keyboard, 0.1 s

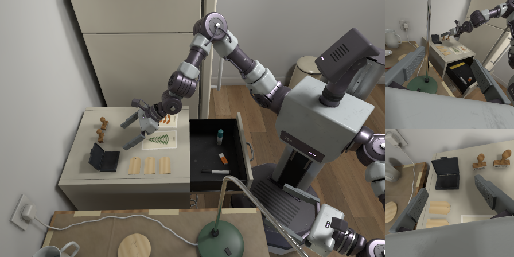R -254 752 620, -79 56 -23, -25 4 97, 104. L 227 627 286, -80 9 60, 60 3 80, 104. Camera 1664, 0 75 66, 100 0 0

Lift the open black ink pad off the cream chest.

R> a5 f2 s3 i1 e3 l3
